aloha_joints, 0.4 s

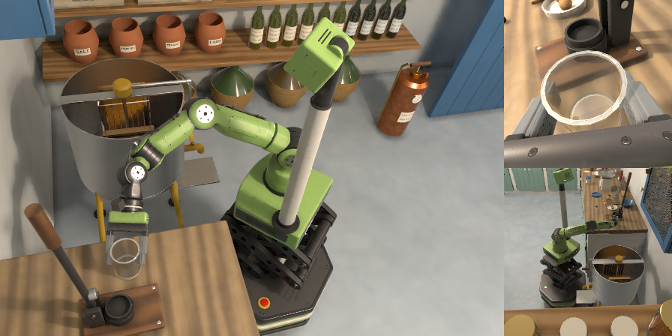R joints -28 61 50 72 -19 33 121, 216 576 906, -46 76 -46, 86 52 0, 71. Torso joints 57. Camera -243 982 2001, 24 -60 -77, -87 -48 11
[-0.491, 1.060, 0.873, 1.253, -0.335, 0.573, 2.117, 0.75, 0.057]

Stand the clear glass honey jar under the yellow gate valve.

[-0.346, 0.901, 0.931, 1.434, -0.346, 0.523, 2.185, 0.69, 0.057]
